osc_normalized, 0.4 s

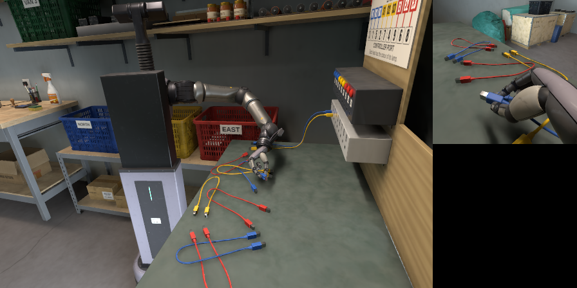R -253 -495 53, -69 -28 -67, -38 93 0, 2, tips 13 28 104, 13 49 105, 6 37 54, -8 35 48. Base. Camera -1060 -458 521, 91 14 -39, 12 -99 -7

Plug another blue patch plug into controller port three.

[0.000, 0.000, 0.000, 0.000, 0.000, 0.000, 1.00, 0.000, 0.000, 0.000, 0.000, 0.000, 0.000, 0.000, 0.000, 0.000, 0.000, 0.000, 0.000, 0.000, 0.000, 0.000]
